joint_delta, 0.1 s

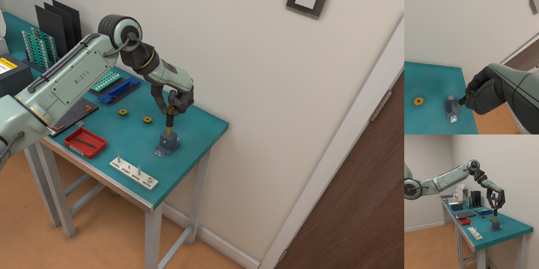R joints 24 19 95 -19 -82 31, 614 -298 151, 1 0 -100, 54 -84 0, 8, tips 19 42 148, 31 70 150, 7 69 149, -14 52 67. Torso joints 717. Camera -31 -483 702, 72 10 -69, 25 -96 13

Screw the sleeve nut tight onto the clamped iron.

R461535447397429689492t503520493i497489496m500492496r500500500
